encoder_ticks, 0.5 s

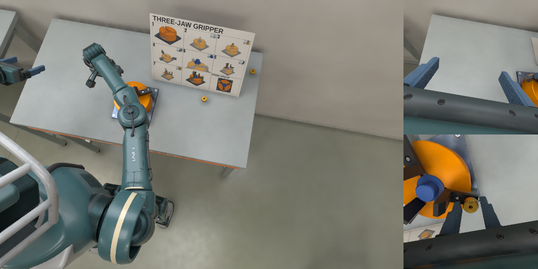R joints 81 -16 -90 34 -97 84 -128, 543 94 115, 0 0 -100, 3 100 0, 34. L joints 10 41 16 122 -135 85 7, 488 384 239, 74 -6 -67, -8 -100 0, 110. Torso joints 492. Base. Camera 150 -385 1079, 25 7 -97, 23 -97 -1
2964,1864,1019,2435,943,2999,594,34,2160,2515,2225,3435,516,3018,2126,110,492,0,0,2048

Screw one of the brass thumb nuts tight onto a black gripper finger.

2968,1856,1010,2419,958,3000,146,34,2160,2515,2225,3435,516,3018,2126,110,492,0,0,2048
